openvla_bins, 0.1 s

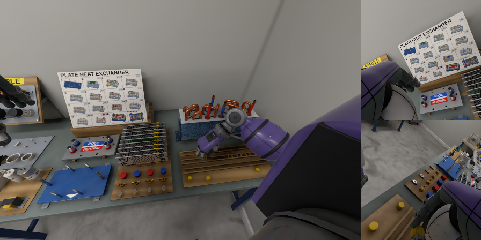R 113 163 564, 0 71 70, -95 23 -23, 8, tips 15 33 124, 24 56 125, 6 57 125, -10 41 60. L -322 -6 244, 0 72 70, 45 62 -64, 96, tips 15 12 123, 21 -106 124, 4 -106 125, -13 -107 122. Base. Head -27 44. Camera 609, 0 -72 -70

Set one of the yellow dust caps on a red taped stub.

130 109 128 128 131 131 0 128 128 128 128 128 128 128 128 128 128 128 127 128 128 128 128 128 128 255 128 128 128 128 128 128 128 128 128 128 128 128 128 128 128 128 128
